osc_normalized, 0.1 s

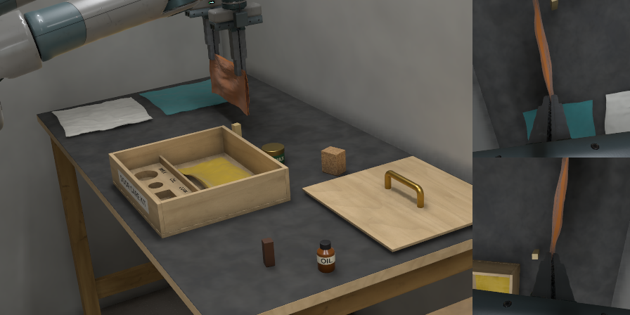R 748 1 178, 0 0 -100, 100 -6 0, 3. L 759 191 178, 0 0 -100, -100 6 0, 3. Base. Camera -74 -1775 741, 38 85 -38, 90 -44 -9

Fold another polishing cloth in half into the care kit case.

[-0.041, -0.094, 0.043, 0.000, 0.000, 0.000, 1.00, -0.041, -0.089, 0.048, 0.000, 0.000, 0.000, 1.00, 0.000, 0.000, 0.000]
